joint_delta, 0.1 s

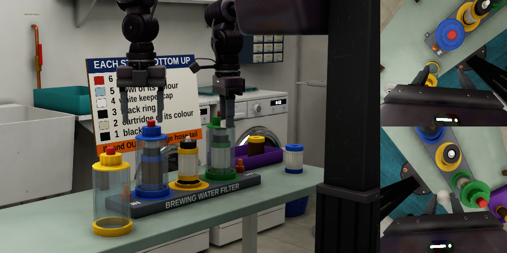R joints 85 29 -110 117 -72 -14 114, 341 -84 984, -1 0 -100, 89 -46 0, 32. L joints 98 49 -118 124 -68 -8 118, 360 184 1020, 0 -1 -100, -70 -71 1, 70. Torso joints 891. Base. Camera -693 1011 1218, 72 -67 -16, -68 -73 0

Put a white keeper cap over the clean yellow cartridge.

R534418495409516561495468 L508615464522509475432500 T501 B500500500
